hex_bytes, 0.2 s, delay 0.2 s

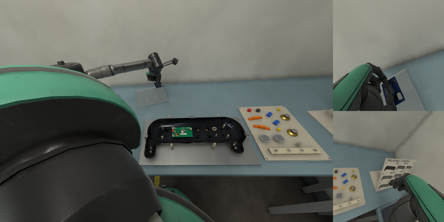R 517 128 133, 0 100 0, 72 0 69, 96, tips 15 -12 123, 21 106 124, 4 106 125, -13 107 122, -28 104 102. L -87 445 629, 0 100 0, 33 0 -94, 8, tips 18 -30 107, 18 -62 109, 6 -44 63, -10 -41 57, -22 -41 52. Base. Head 47 44. Camera 521, -5 74 67, 100 7 0

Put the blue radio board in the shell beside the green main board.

8008008008008008000008008008008008008008008008008008008008008008008C68B77E08017F69BAFFF800800800800800800800800800800800800800800800800800800800800
